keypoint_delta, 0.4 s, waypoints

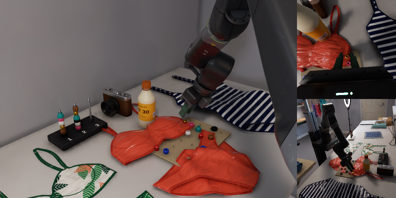R 121 468 841, -34 87 36, 73 0 68, 21. Base. Camera 526, -1 45 90, 100 1 0

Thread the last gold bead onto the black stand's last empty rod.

R499532502 B500500500
